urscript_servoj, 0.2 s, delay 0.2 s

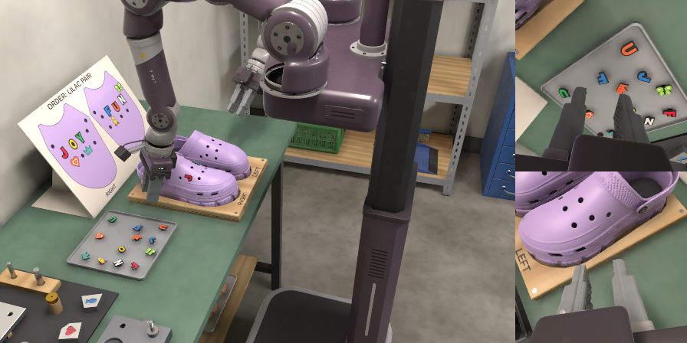R joints 34 43 71 72 -95 -45 -13, 329 -182 141, 28 65 -70, 94 -33 7, 24. L joints 1 56 35 97 14 -22 -151, 404 215 115, 24 9 -97, -68 73 -10, 30. Torso joints 929. Base. Camera -174 1099 903, 26 -77 -58, -95 -31 -1
servoj([0.5957, 0.7547, 1.2308, 1.2559, -1.6612, -0.7770, -0.2356]) # right
rq_move(190) # right
servoj([0.0184, 0.9777, 0.6053, 1.6860, 0.2400, -0.3810, -2.6364]) # left
rq_move(174) # left
set_torso([0.929])
set_base([0.000, 0.000, 0.0000])

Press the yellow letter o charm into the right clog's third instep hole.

servoj([0.5943, 0.7547, 1.2311, 1.2557, -1.6597, -0.7752, -0.2355]) # right
servoj([0.2749, 1.2484, 0.4156, 1.3445, 0.0320, 0.0969, -2.5693]) # left
set_base([0.000, 0.000, 0.0007])
